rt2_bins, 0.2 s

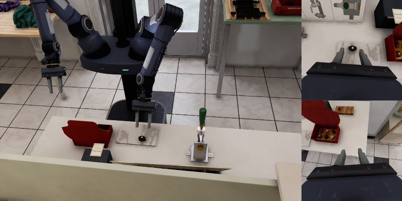R 438 -242 942, 63 14 -77, 21 -98 -1, 40. L 538 224 841, 64 -1 -77, -2 -100 -1, 48. Base. Camera 1373 471 1835, -70 -17 -69, -16 98 -7

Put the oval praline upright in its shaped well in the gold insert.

0 128 128 128 128 128 128 163 129 128 127 128 128 128 144 128 128 128
